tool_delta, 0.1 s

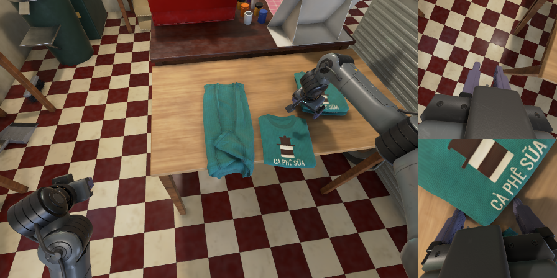R 413 646 560, 32 90 28, 65 0 -76, 94. L -369 564 195, -23 82 53, 94 5 33, 28. Base. Head -25 58. Camera 1446, 0 85 53, 100 0 0

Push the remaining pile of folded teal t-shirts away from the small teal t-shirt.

R510501505500500500500 L500500500 B500500500
